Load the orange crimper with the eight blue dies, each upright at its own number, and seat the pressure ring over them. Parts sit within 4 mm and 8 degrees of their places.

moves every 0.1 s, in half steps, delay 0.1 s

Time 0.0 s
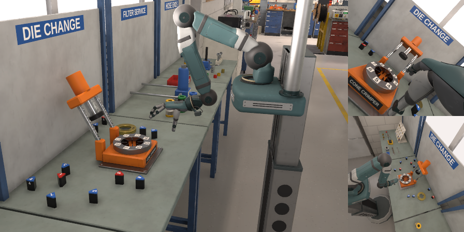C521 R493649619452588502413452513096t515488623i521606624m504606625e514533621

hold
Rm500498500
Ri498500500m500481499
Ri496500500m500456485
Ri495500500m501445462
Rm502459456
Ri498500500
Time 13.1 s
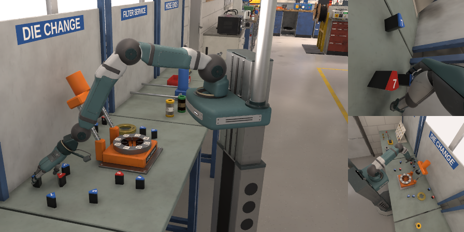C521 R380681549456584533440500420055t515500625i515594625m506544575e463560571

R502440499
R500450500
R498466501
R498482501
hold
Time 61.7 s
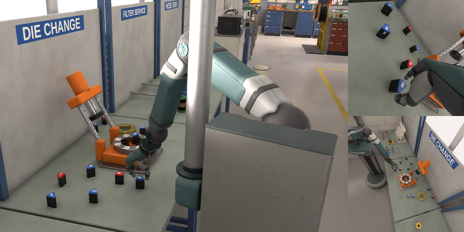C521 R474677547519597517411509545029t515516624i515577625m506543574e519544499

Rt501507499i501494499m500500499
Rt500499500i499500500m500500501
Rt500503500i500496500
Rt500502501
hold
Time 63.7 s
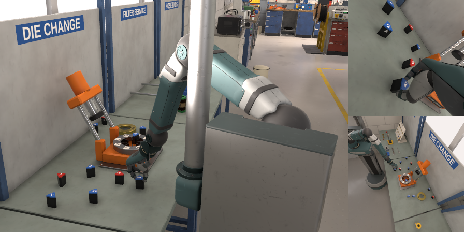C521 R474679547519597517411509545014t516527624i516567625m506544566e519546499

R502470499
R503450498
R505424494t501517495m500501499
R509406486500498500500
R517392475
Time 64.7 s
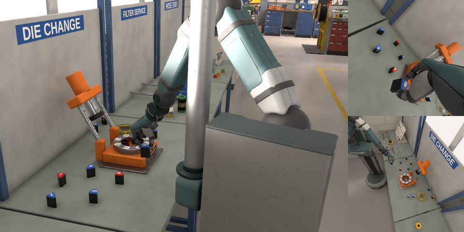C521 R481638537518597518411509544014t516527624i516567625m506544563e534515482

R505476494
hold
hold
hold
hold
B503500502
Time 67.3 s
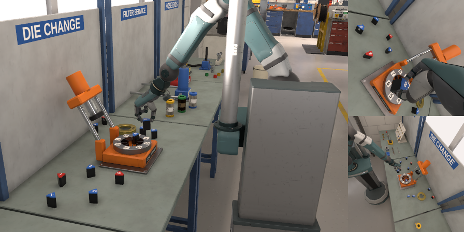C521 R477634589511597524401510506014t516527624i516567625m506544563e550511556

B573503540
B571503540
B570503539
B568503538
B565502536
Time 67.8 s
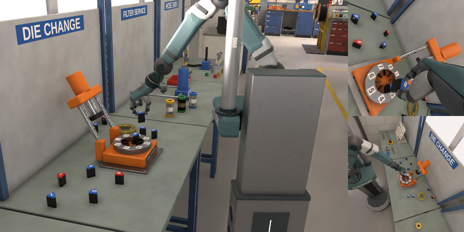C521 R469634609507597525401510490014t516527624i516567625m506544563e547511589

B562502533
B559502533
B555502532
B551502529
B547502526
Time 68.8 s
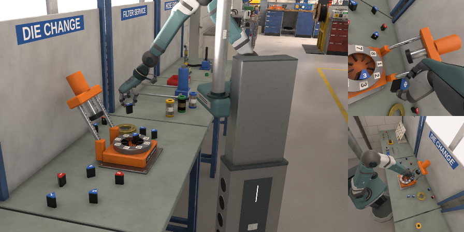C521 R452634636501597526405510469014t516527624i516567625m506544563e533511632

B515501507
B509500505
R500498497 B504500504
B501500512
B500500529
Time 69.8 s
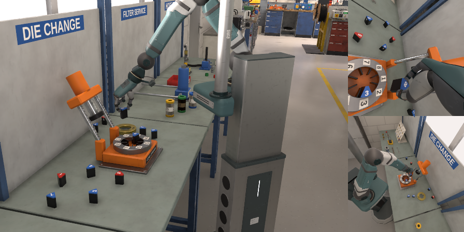C521 R449634616496597526413510451014t516527624i516567625m506544563e529511629

B500500527
hold
R500498503
hold
hold
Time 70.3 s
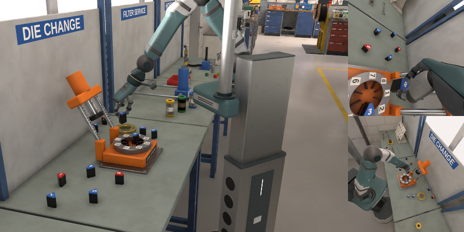C521 R450634605494597525418510444014t516527624i516567625m506544563e528511624

R502498499
hold
hold
R502514499498502501500
R503534498
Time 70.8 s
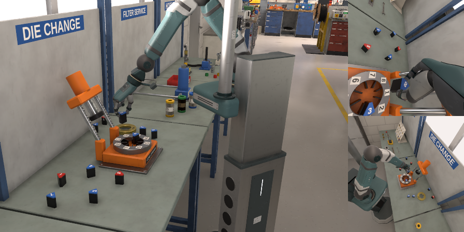C521 R450634605494597525418510444014t516527624i516567625m506544563e529510624

R508556497496504501500
R508566497494506502500
R508560497495506504500
R506542498497504502500
R504520499
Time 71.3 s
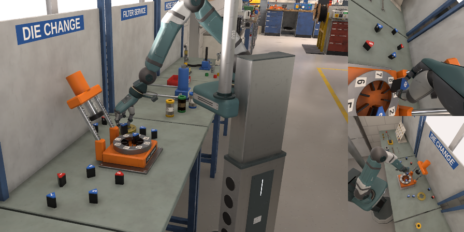C521 R451648604493597522415506447014t516527624i516567625m506544563e520518622

hold
hold
hold
hold
R501504502
R503512500500500503500
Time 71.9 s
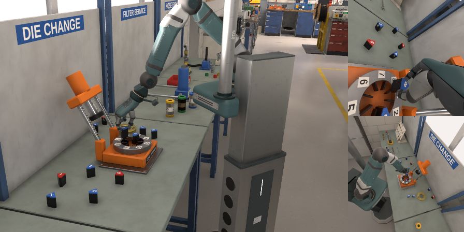C521 R452651604493597521415506448014t516527624i516567625m506544563e518519621

R503522500
R503528500
R501526502
R501522502
R500518500
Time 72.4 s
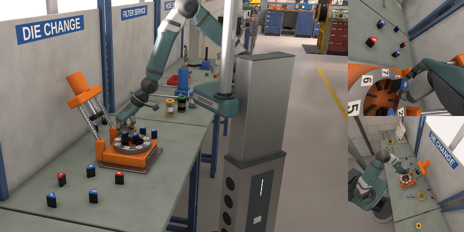C521 R452657604492597521415505448014t516527624i516567625m506544563e515523620

R500518500
R500518500
R503520500
R502516499
R500512500
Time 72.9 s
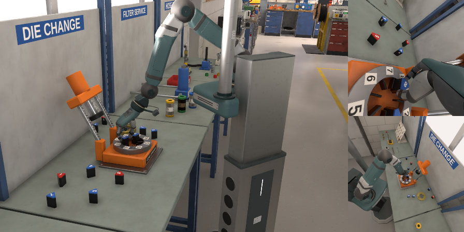C521 R452663604492597521415505448014t516527624i516567625m506544563e511527620

hold
hold
R500502500t501513497i502486496
Rt500504499i500495499
Rt500499500i500501500
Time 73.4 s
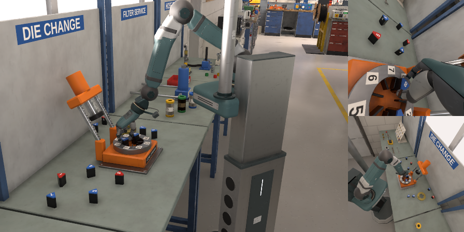C521 R452664604492597521415504448014t515527624i516567625m506544563e510529619

Rt500497500i500503500
Rt500495500i500505500
Rt500494500i500505500m500499505
Ri500503500m500500506
Rt500498500m500500506
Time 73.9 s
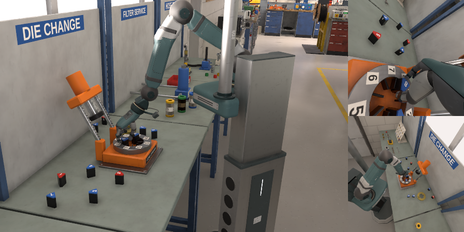C521 R452664604492597521415505448020t515523624i515572625m506544563e510529619

R500498500t500496500i500503500m500500506
R500492500m500499505
R500486500500498500500
R498476497m500500502
R492468489501496502500
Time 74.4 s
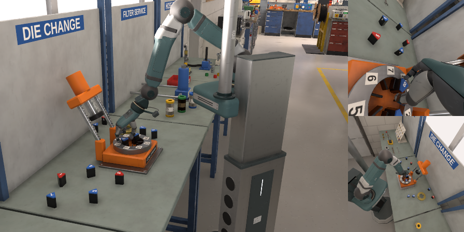C521 R452663604492597521415505447028t515517624i515577625m506543573e511528619

R478470469504490502500
R464480450507482503500
R446500428508476504500
R435518414509474506500
R429526406509472506500
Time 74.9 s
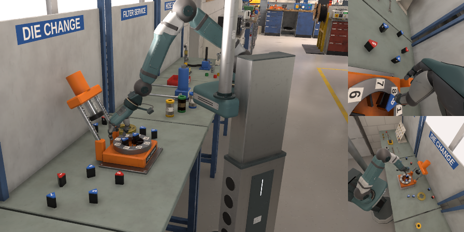C521 R444657594487596524422505437029t515517624i515577625m506543574e512528615

R430526403509472506500
R434524409509474506500
R444522422507478507500
R459516441505484506500
R475510462502490503500
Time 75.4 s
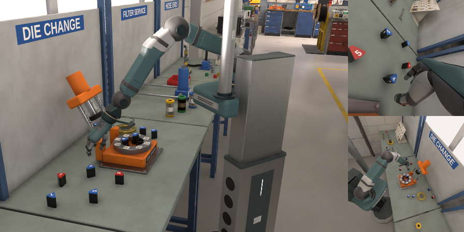C521 R425664570477593528439509421029t515517624i515577625m506543574e505545604

R489504481
hold
hold
hold
R502510499
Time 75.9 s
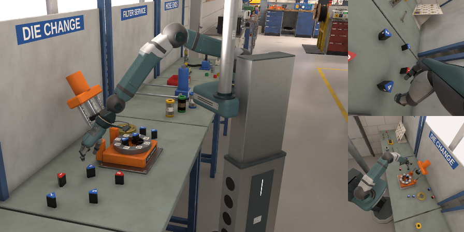C521 R421665565474592529442509419029t515517624i515577625m506543574e504550602

R500522500
R501538502501498502500
R502550503
R501546502498500501500
R501536502t500501500
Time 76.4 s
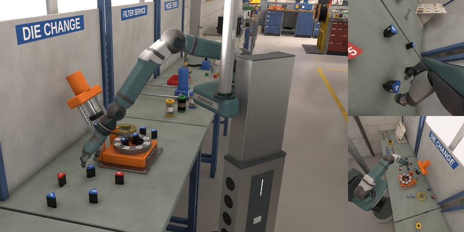C521 R422675566473592529443509418029t515517624i515577625m506543574e503555601

R503524500t500505500i500496500m500500499
R502514499m499500500
Rt500505500i500495500m500500501
Rt500504500i500495500m500500501
Rt500504500
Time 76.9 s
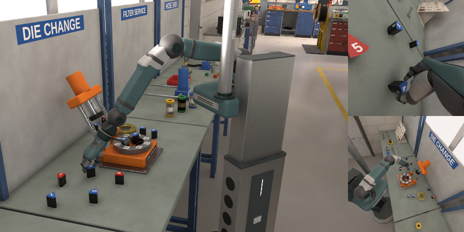C521 R422679565473592528443508418021t515522624i515572625m506543574e501560601

Ri500495500
Rt500504500i500495500
Rt500499500i500495500
Rt500502500i500498500
Rt500506499i500495499m500500497
hold
Rt501508498i501494498m500500497
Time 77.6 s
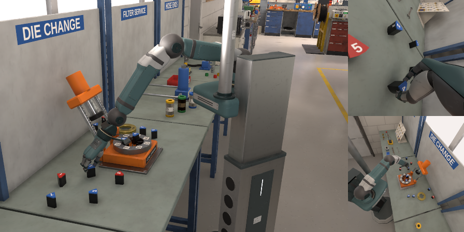C521 R422679565473592528443508418016t515524625i515567626m506543574e501560601

R498500501498506497500m500500497
R497500502493514490500m500500497
R497500502488526487500t500507499i500494499m500500497
R496500501483532483500
R496500501487528485500m500500497
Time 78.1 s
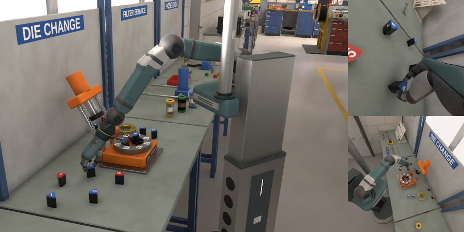C521 R422679566482595526435508425015t515525624i516567625m506543569e501561601

R497500502490520490500
hold
R501502502499502498500
hold
hold
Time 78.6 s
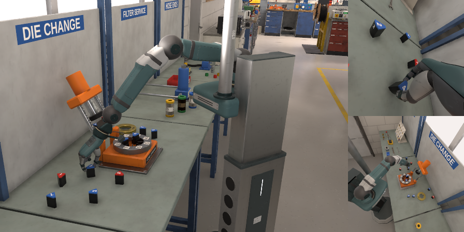C521 R421679566493598520424508435015t515525624i515567625m506543566e500561602

Rt501508498i502491498m500501500
R500500500t501514497i502486496
R500498500t502519495i503481494m500501499
R500492500m500501498
R500474500
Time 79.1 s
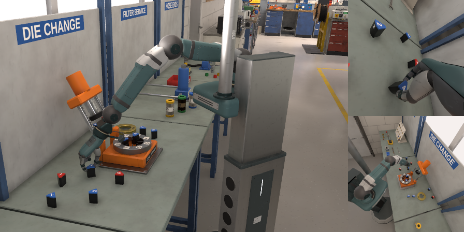C521 R421679566493598520425508435015t515526624i515567625m506544566e500561602

R501454502m500500498
R509436509
R521426519500502500500
R536420536
R550424552501504502500
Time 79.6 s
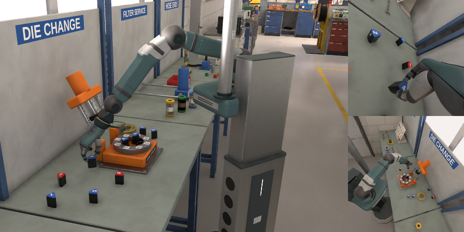C521 R423667568493598520424508435015t515526624i515567625m506545563e504549604

R564436567501504502500
R572450579501506502500
R578468584501506502500
R582484589501508502500
R584494592501508502500
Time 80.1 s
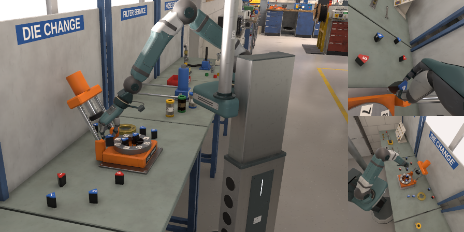C521 R441651586491597521421506439015t515526624i515566625m506545563e514526613

R584498592503510500500
R577500585503510500500
R567500575503510500500
R550500555503508500500
R531500537
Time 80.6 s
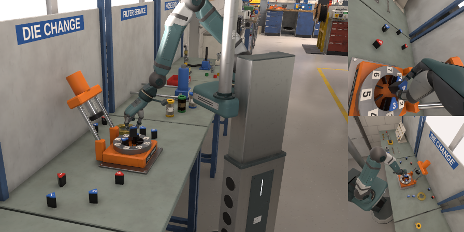C521 R462651608491597523416505446015t515526624i515566625m506545563e522516623

R514500519
R504500509500502500500
hold
hold
R501504502
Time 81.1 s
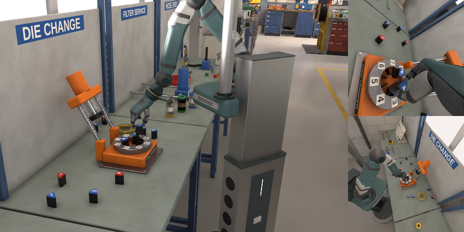C521 R466651613491597524415505448015t515526624i515566625m506545563e523515625

R501510502503498500500
R500520503
R500528503
R501528502
R500524500
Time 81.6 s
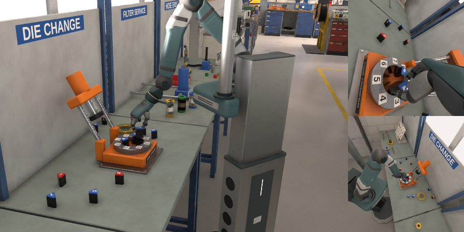C521 R466655613491597525415505447015t515526624i515566625m506545563e519518624

R502520499
R503518500
R500518500
R500520500
R502516499
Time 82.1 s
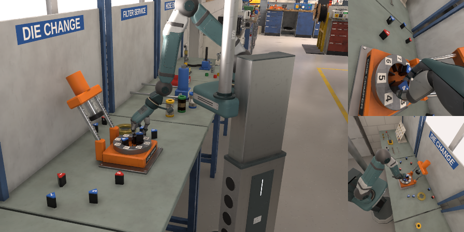C521 R467661613491597525415505447015t515526624i515566625m506545563e515523623

R502510499
R500504500
hold
hold
R501502502t500509498i501490498
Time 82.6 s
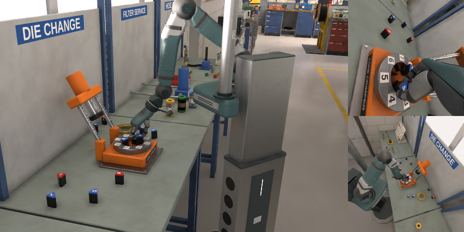C521 R467664613491597524415505447015t515526624i515566625m506545563e513525623

Rt499500500i500499500
Rt500498500i500502500
Rt500496500i500504500
R500500500t500494500i500506500m500499503
Rm500500506
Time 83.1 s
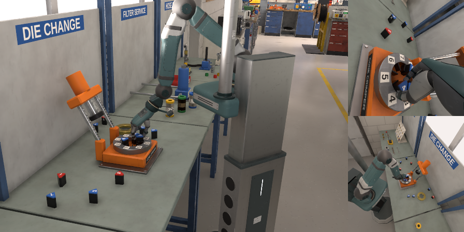C521 R467664613491597525415505447018t515524624i515569625m506545563e513525623

Rt500498500m500500506
Rm500500506
R500496500m500499505
R500490500m500499504
R501480504498502501500
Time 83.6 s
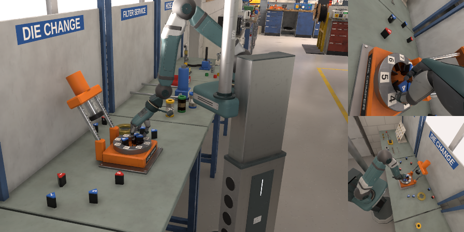C521 R467664613491597524415505447024t515520624i515574626m506544571e513525623

R501468512496508501500
R499468533490522500500
R499480560482540498500
R493498586474556499500t500488500i500511500m500500501
R486514607471568501500t500479500i500520500
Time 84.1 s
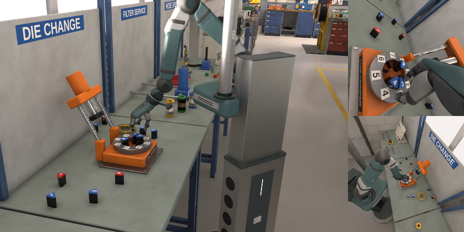C521 R467658620494598518407502462024t515520624i515574626m506543573e517519628

R471524613470570502500
R447522608474562504500
R424520597479550505500
R406516588484540505500t500499500
R397514582485534503500
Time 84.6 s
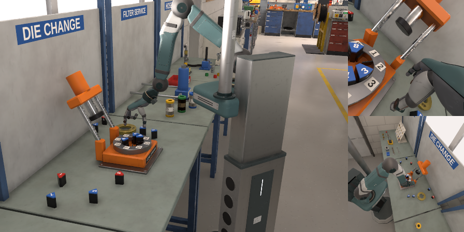C521 R455662645496600494402497519054t515499624i515594626m506543574e511526644

R394514582486532505500
R394514582486530505500
R394512579487530507500
R399512576487528507500
R406512571487524507500
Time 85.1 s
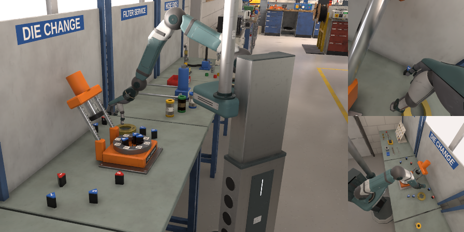C521 R427666666489598482412499548055t515499625i515594626m506543574e503540654

R423510558492520506500
R447506539494512505500
R469502522498508504500
R488500511
R498500504501500502500
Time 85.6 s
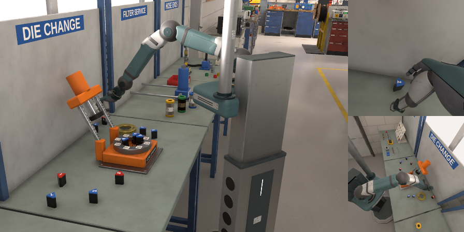C521 R409668678482596477421501562055t515499625i515594626m506543574e499553659

hold
hold
R501512502
R503526500
R503538500
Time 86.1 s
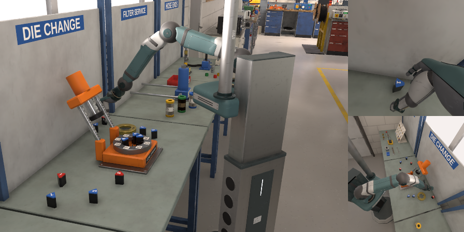C521 R409670679482596477421500562055t515499625i515594626m506543574e499554659

R500544500
R501546502
R501540502
R500530500
R502522499
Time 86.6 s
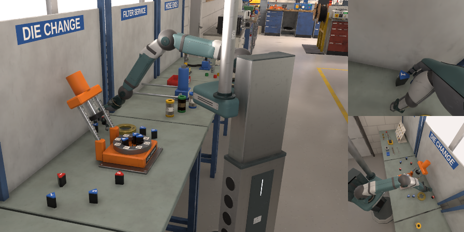C521 R409682679482596477421500562055t515499625i515594626m506543574e496563660

R505512496
R508502494
R513498491
R516498488498500501500
R515500489
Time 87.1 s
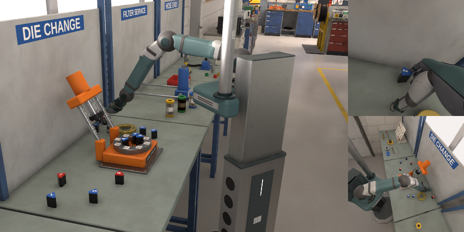C521 R411684677481595477421500562055t515499625i515595626m506543574e496564660

R510500493
R505498496
R498490501i500499500
R495474504
R495460504
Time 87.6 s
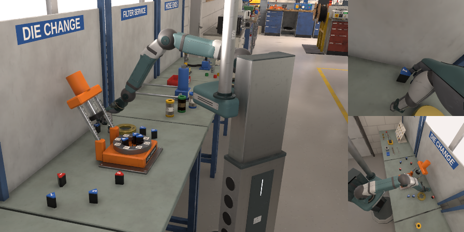C521 R412682676481595476421500562055t515499625i515594626m506543574e496562659

R498446501
R500438500
R500450500
R500466500
R500482500
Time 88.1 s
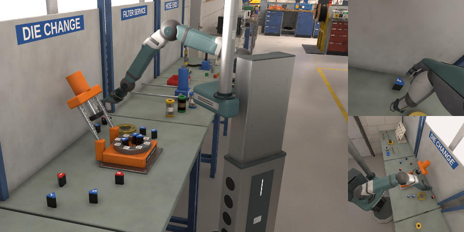C521 R412669677481595476421500562055t515499625i515594626m506543574e499552659

hold
hold
hold
R497500500506490495500
R493500500516478491500
R489500498527462486500
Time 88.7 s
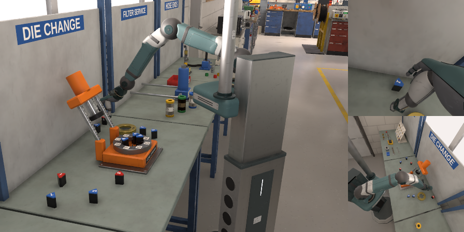C521 R412667677483596478420500559055t515499625i515594626m506543574e500550658

R486500498536446479500t500505500i500495500
R484500495543432474500t500511500i500489500
R483500493546424474500t500511500i500489500
R484502495546420474500t500506500i500497500
R486504495544420476500t500504500i500496500m500500499
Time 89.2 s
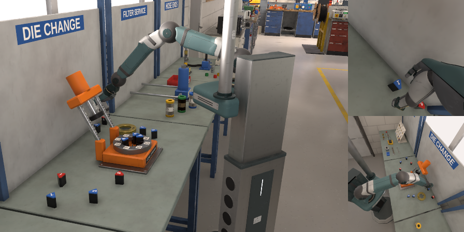C521 R408667677506599510401505510041t515508625i515584626m506543574e498554656

R486502495542418477500m500501500
R489504495540416476500t500503500
R492504499536422479500t500503500i500496500
R493504500532430482500t501510499i501489499m500500497
R496502498522448486500t500502500i500496500m500499500
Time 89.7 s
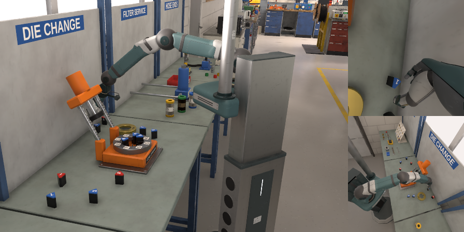C521 R405668678503585552423535447035t515512625i515580626m506544574e495562653

R497500500513466491500t500499500i500503500m500500501
R498500501506484495500
hold
hold
Rt500499500
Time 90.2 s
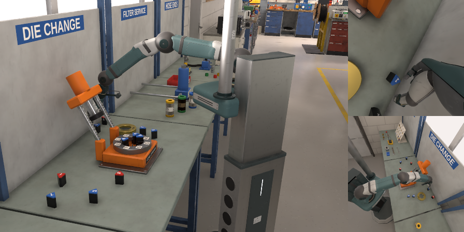C521 R404668678493579561443547432033t515514624i515580625m506544575e494565653

R500502500
R501510502
R501522502
R501536502
R503548500
R503548500
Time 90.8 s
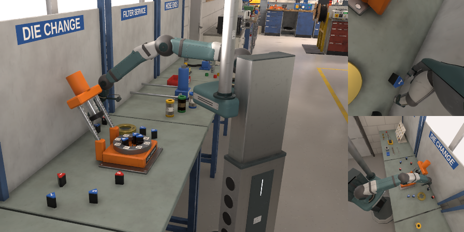C521 R404674678493579561443547433033t515514624i515580625m506544575e494568653

R500538500t500505500i500495500
R500524500
R502512499t500505500i500495500
Rt500504500i500495500
R500500500t500504500i500495500
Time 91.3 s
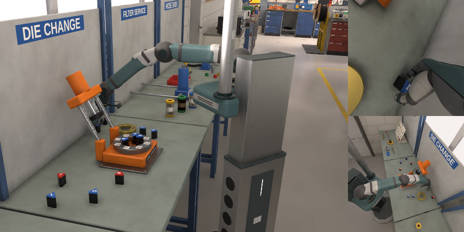C521 R404682678493579561443547433027t515518625i515575625m506544575e493576653

Rt500504500i500495500
R500500500t500504500i500499500
Rt500503499i500496499
Rt500512497i501488497m500500497
Rt501520495i502479494
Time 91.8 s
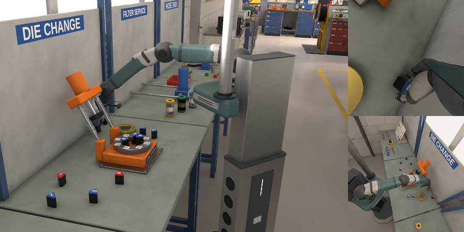C521 R404682678493579561443547433021t515522624i515571625m506544574e493576653

Rt502522494i503478493m500500497
R501496502t502522494i503478493m500500497
R501492502m500500497
R500478500m500500497
R502464499500502503500i504478493m500500497
